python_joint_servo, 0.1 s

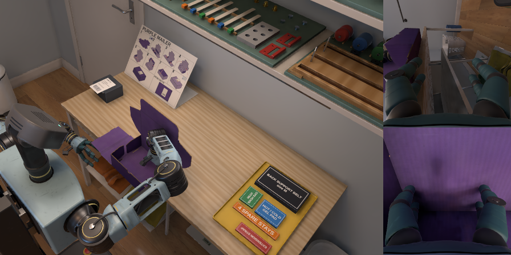R joints 99 10 -119 78 -74 66 153, 497 -21 794, 0 0 -100, 1 100 0, 112, tips 19 -67 131, 19 66 131, -19 66 131, -19 -67 131. L joints 2 62 -37 72 -27 73 54, 368 288 702, 18 -95 -25, -6 25 -97, 90, tips 18 53 131, 19 -53 131, -19 -53 131, -19 53 131. Torso joints 611. Base. Camera -108 -674 2031, 54 43 -73, 69 -72 8
right.servo_j([1.733, 0.174, -2.071, 1.359, -1.294, 1.151, 2.672])
right.gripper.move(0.112)
right.move_thumb(0.019, -0.067, 0.131)
right.move_index(0.019, 0.066, 0.131)
right.move_middle(-0.019, 0.066, 0.131)
right.move_ring(-0.019, -0.067, 0.131)
left.servo_j([0.037, 1.077, -0.647, 1.252, -0.476, 1.271, 0.944])
left.gripper.move(0.090)
left.move_thumb(0.018, 0.053, 0.131)
left.move_index(0.019, -0.053, 0.131)
left.move_middle(-0.019, -0.053, 0.131)
left.move_ring(-0.019, 0.053, 0.131)
torso.move(0.611)
base.move(0.000, 0.000, 0.000)

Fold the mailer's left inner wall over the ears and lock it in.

right.servo_j([1.708, 0.163, -2.073, 1.323, -1.284, 1.156, 2.646])
right.move_thumb(0.019, -0.066, 0.131)
right.move_index(0.019, 0.065, 0.131)
right.move_middle(-0.019, 0.066, 0.130)
right.move_ring(-0.019, -0.066, 0.131)
left.servo_j([-0.041, 1.184, -0.601, 1.389, -0.398, 1.212, 0.961])
left.move_thumb(0.019, 0.052, 0.131)
